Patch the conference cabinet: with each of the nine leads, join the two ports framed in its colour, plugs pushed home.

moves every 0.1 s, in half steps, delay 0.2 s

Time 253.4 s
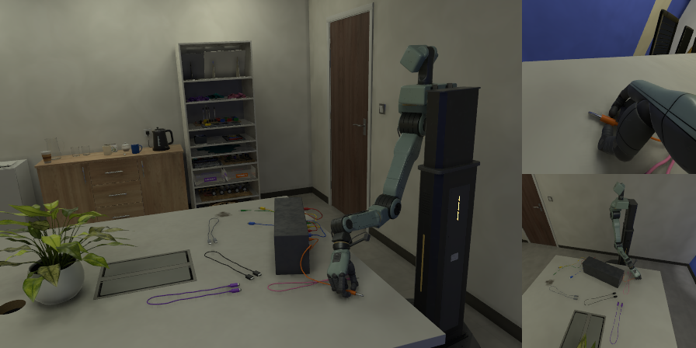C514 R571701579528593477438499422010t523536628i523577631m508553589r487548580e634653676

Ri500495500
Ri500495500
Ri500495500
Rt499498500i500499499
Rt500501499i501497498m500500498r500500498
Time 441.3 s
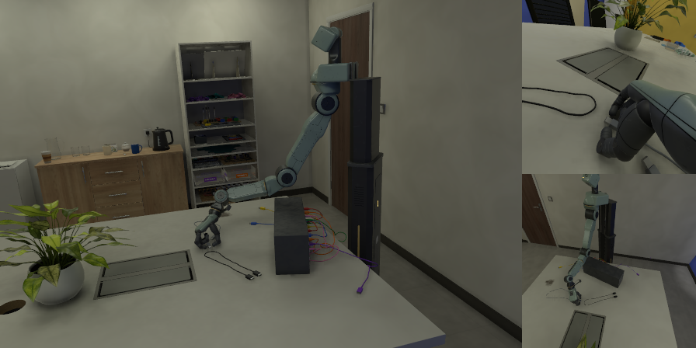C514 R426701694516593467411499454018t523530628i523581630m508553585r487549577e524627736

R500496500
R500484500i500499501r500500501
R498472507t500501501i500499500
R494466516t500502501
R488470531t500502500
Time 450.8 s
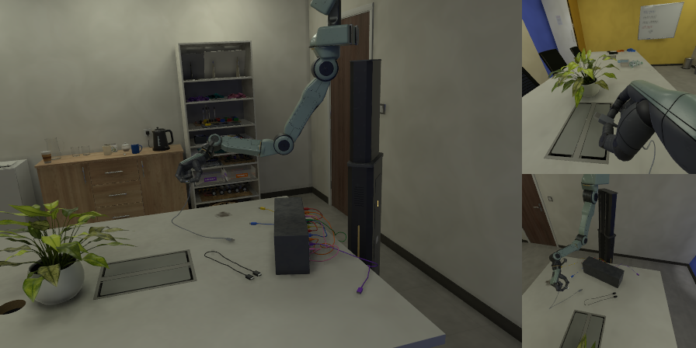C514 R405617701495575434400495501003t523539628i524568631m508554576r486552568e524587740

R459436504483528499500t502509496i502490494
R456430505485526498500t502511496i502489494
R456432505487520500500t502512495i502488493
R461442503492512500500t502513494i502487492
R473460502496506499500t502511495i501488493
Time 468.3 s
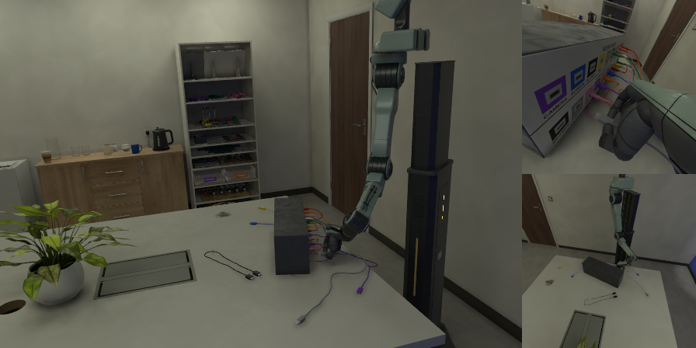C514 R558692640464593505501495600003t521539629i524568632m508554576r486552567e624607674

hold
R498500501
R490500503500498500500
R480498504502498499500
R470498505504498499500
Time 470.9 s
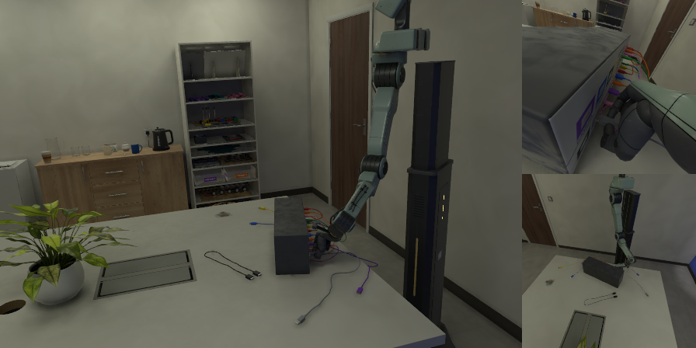C514 R546692642463593505507497600002t520540628i524569632m508554576r486552568e616604670

Rt503512495i502487493
Rt503513494i503486492
Rt504517492i504483490
R496500499t505526486i506475483m500500501r501499501
R491500498498502501500t506529482i507472479r500499500
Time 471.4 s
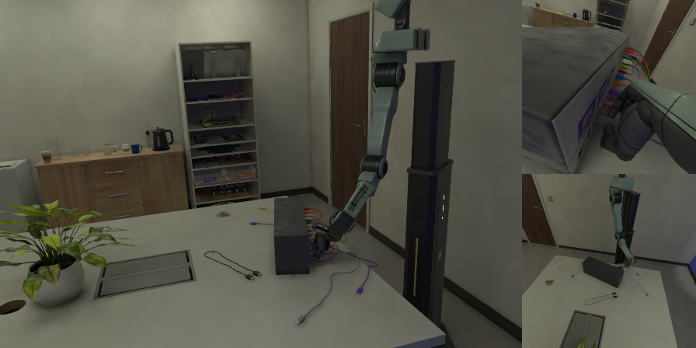C514 R546692642462593505507497600002t521540628i524568632m508554576r486552568e616604670

R489500499498504501500t506530482
R489500497498504501500i507471478m500500499
R486500496
R484500496498502501500
R482500497
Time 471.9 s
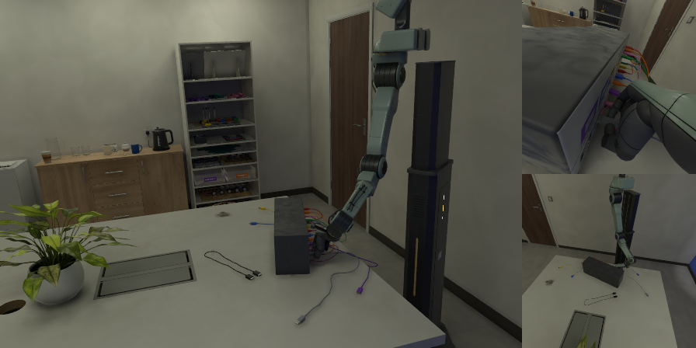C514 R545692642462592505509498600001t519541628i524569632m508554576r486551568e615604669

R482498497498502501500
R480498497
R478498496
R478498496
R479498498
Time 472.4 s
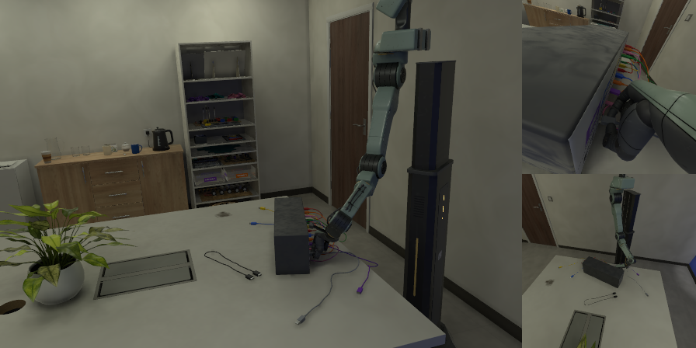C514 R544692642462592505511499599000t517542627i524569632m508554576r486551568e614603668

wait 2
R489500497
R497502497t507521489i505476484
R497502497t502507497i502491496
Rt499500500i499500500
Rt499499500i499501500
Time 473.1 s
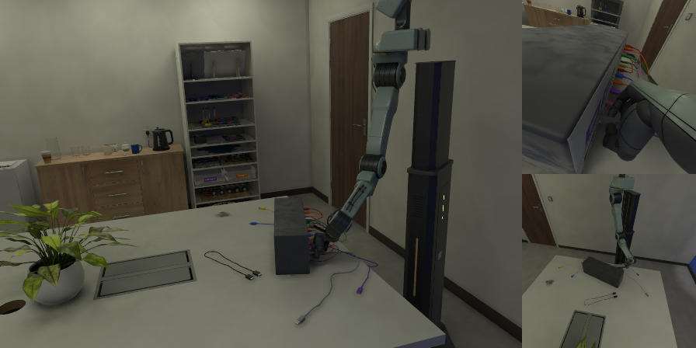C514 R544692642462592505511499599000t518542627i524569632m508554576r486551568e614603669

Rt500499500
Rt500499500i500500499
Rt501497500i500502500
Rt502492500i499507498m500499504r500499503
Rt504493501i500508498m500499507r501498507
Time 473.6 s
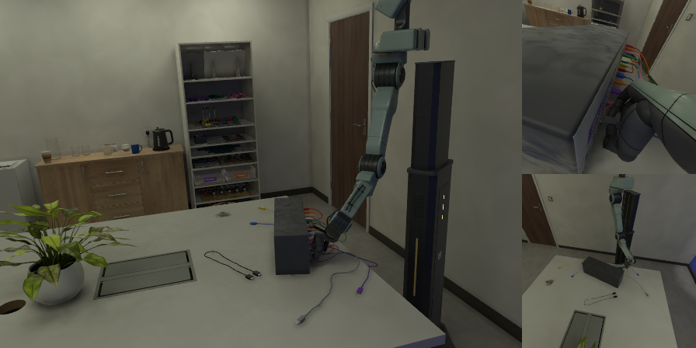C514 R544692642462592505511499599003t517540627i524572633m508554576r486551568e614603668

Rt504497501i500506498m500501508r501497508
R502500501499500498500t503501501m500500507r500499507
R509502502499500496500t501502501i499503500m500500506r500500505
R515502502496500495500t501502500m500499505
R519504501496502495500r500500502
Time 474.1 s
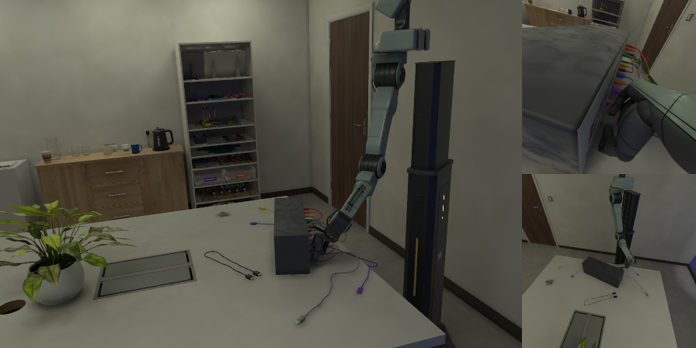C514 R544692641463593505511499599011t521535629i524578629m508553586r486549578e614603668

R519504501496502493500
R515504500496502493500i499500501
R511502501496502495500
R504500501497500497500i500499501
hold
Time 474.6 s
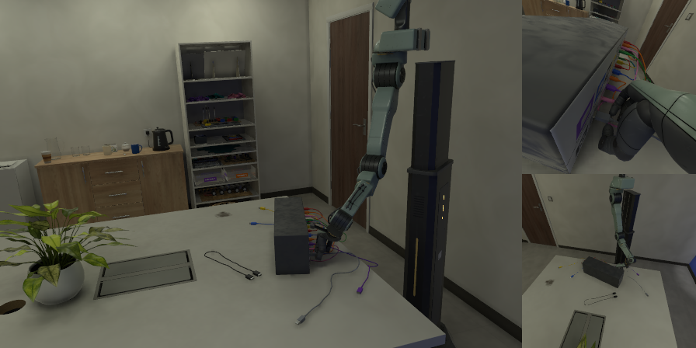C514 R549693641468595502512502599010t522536628i523579630m508552589r486549579e616604670

Ri500499500
Ri500498500
Rt500503500i500495500
Ri501495500
Rt500503500i501495500
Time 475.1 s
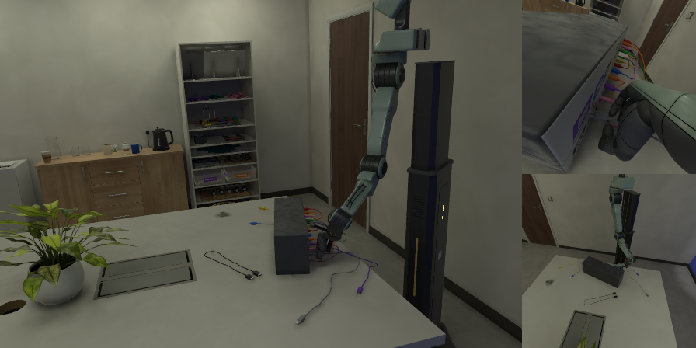C514 R549693641469595501512503599008t522537628i523576631m508552589r486549579e616605671

Ri501495500
Rt500502500i500495500
Ri500498500
Rt500503500i500501499
Rt500504500
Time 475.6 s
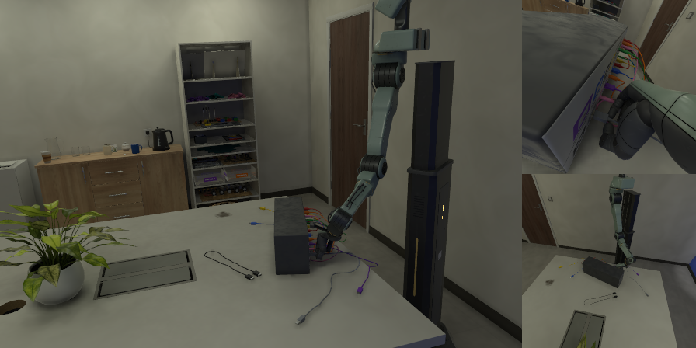C514 R549693641469595501512503599001t522541628i524569631m508552589r486549579e616605671

Rt500504500i500501500
Rt500504500
Rt500503498i500497498
Rt502509494i502489494m500500497r500500497
Rt502511493i503487493m500500496
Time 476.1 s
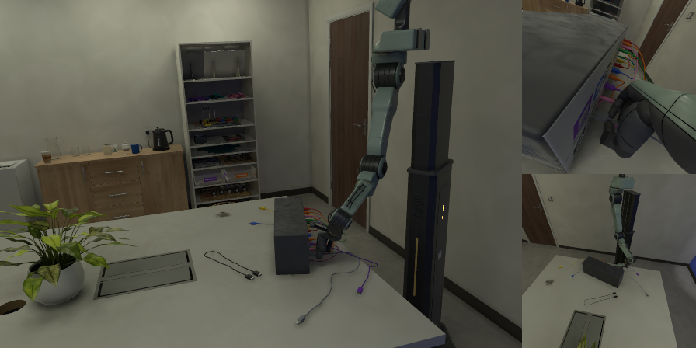C514 R549693641469595501512503599000t522545629i524571631m508553589r486549579e616605671

R500500500t502512494r500500496
Rt502515492i502486493m500500496r500500497
Rt502518490i502483491m500500496r500500497
Rm500500496r500500497
Rt503519489m500500496r500501497
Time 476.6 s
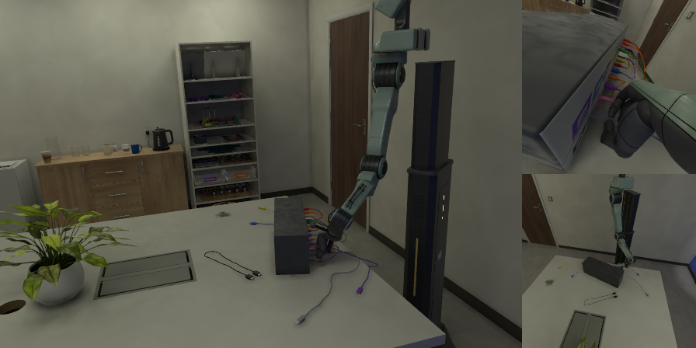C514 R549693641469595501512503599000t522545628i525568629m508553583r486549574e616605671

Rt504523486i504480487m500500496r500501497
Rt504526483i504477485r500501497
R498498499t504528481i505475483m500501497r500501497
R496496499502502499500r500501497
R491496498500504500500m500501498r500501498
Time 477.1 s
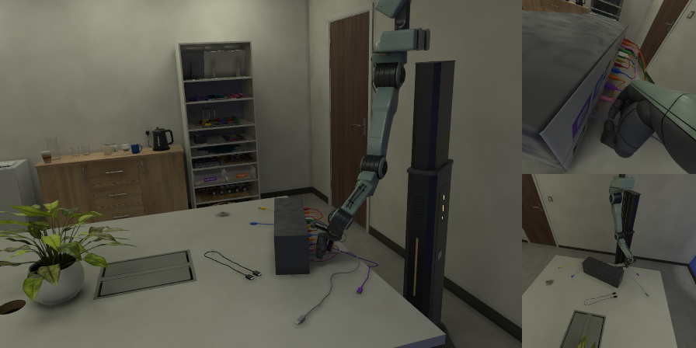C514 R549693640469595501512503599000t522546628i525568629m508553578r486550570e616605671

R489496499500506500500t505528480i506474482r500501499
R485496498
R483498499500504500500
R479498500500504500500
R477496499499504498500
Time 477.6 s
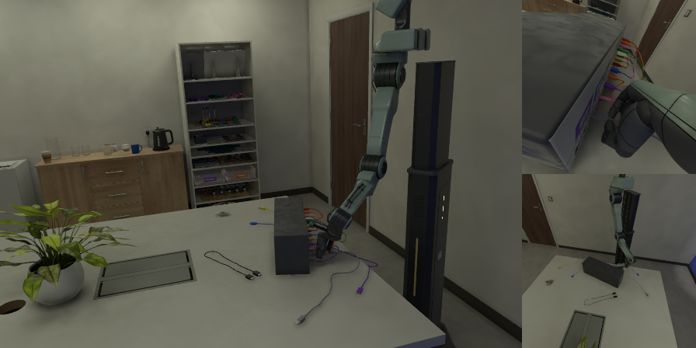C514 R549692640469595501515504599000t521546629i525568630m508554576r486551567e615604670

R474496497500504500500
R475498499500504500500
hold
hold
R474496497500500500500
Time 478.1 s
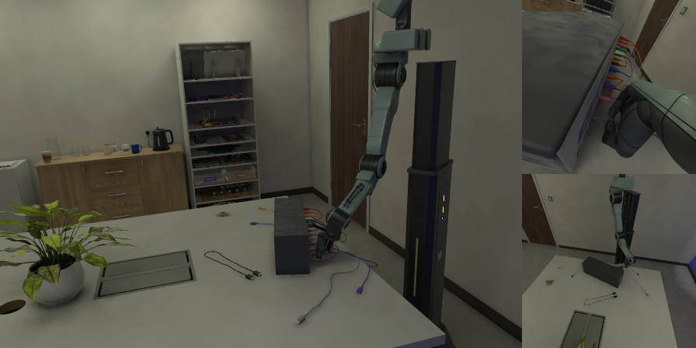C514 R549693640469595502519505598000t520546628i524568630m508554576r486551567e614603669

R472496496500502500500
R472496496499502498500
hold
hold
R470496496500502500500
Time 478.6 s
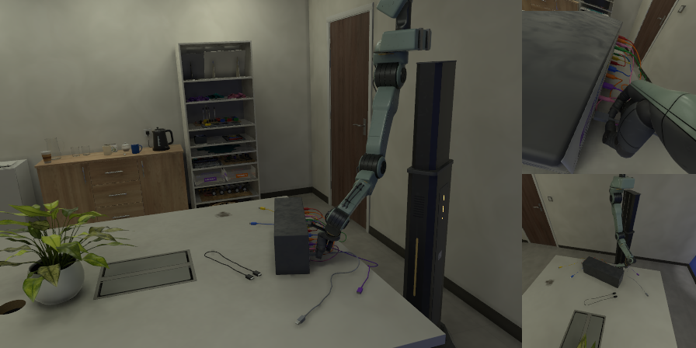C514 R549692640469595502520505598000t520547628i524568630m508554576r486551567e613603669

R468496497
R468496499
R471496500499500498500
hold
R477494499
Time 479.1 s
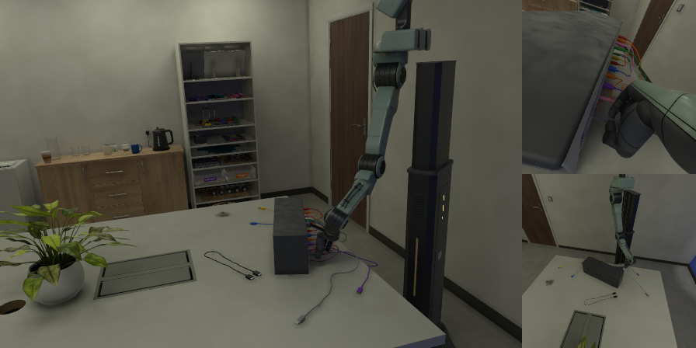C514 R547692640469595501522506597000t520546629i524568630m508554576r486551567e612603668

R479494498
R480496497
R482498497
hold
R485498500
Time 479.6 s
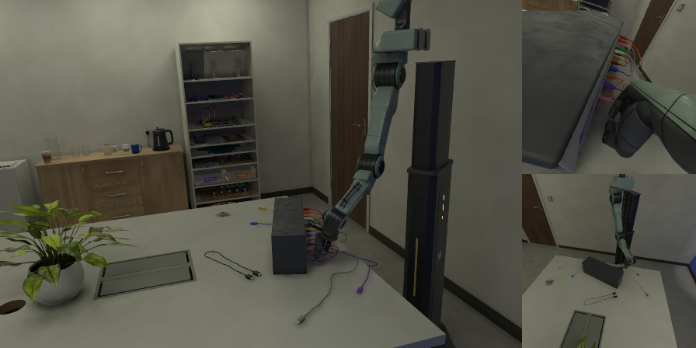C514 R546692640469595501522506597000t520546629i524568630m508554576r486551567e612602668

R486500502
R488498501
R488496501
hold
hold
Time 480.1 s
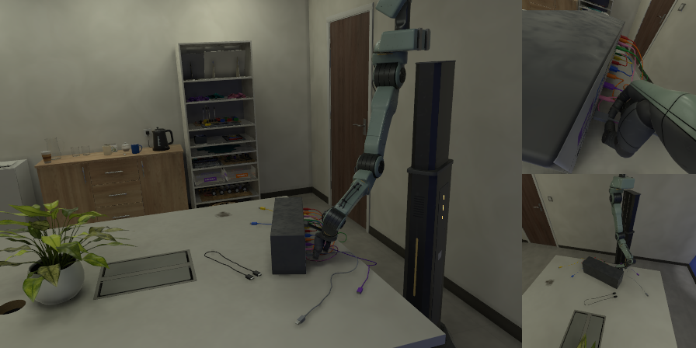C514 R546692640469595501521506598000t521546629i525568630m508554576r486551567e611602668

hold
hold
R490498501
R488498501502502499500t506529479i506473481
R486498502
R486498502502504499500
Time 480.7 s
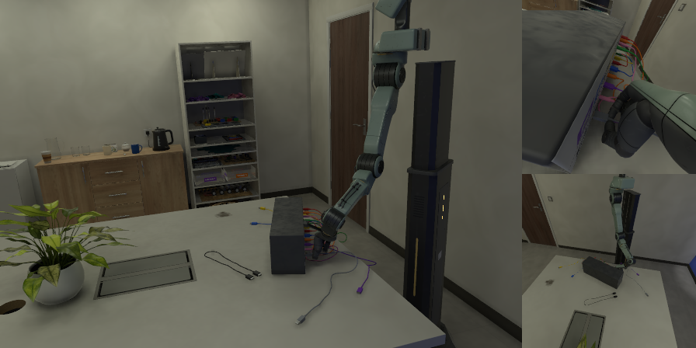C514 R545692640469595501521506598000t521546629i525568630m508554576r486551567e611602667

R486498502
hold
hold
hold
hold
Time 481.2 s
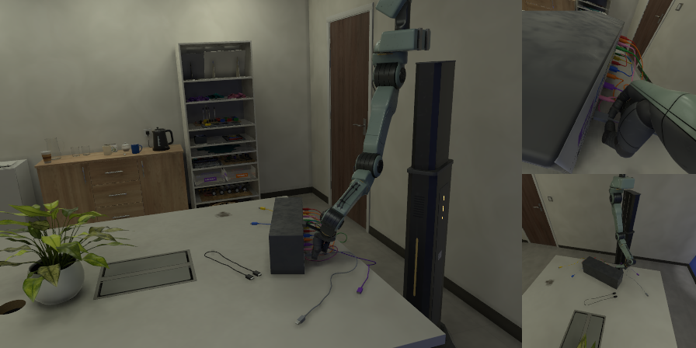C514 R544692640469595502523506597000t521546629i525568630m508554576r486551567e610601666

hold
hold
R490500503
R488500501
R486500502
R484500503
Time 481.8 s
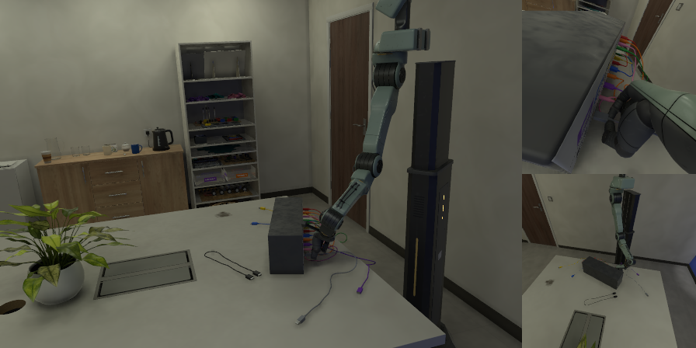C514 R543693640469595502523505597000t521546629i525568630m508554576r486551567e609601666

R484500503
R482500501
hold
hold
hold
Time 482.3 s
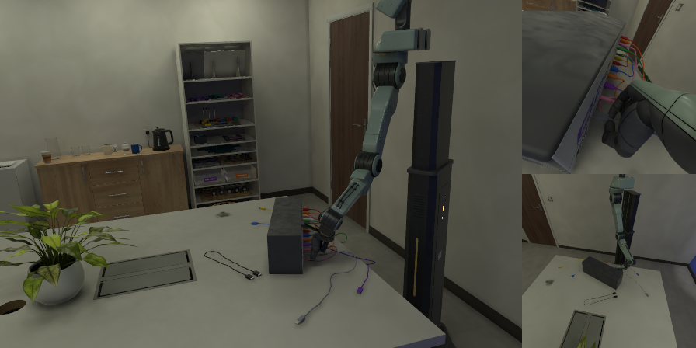C514 R543693639469595502523505597000t521546629i525568630m508554576r486551567e608600665

hold
hold
hold
hold
hold
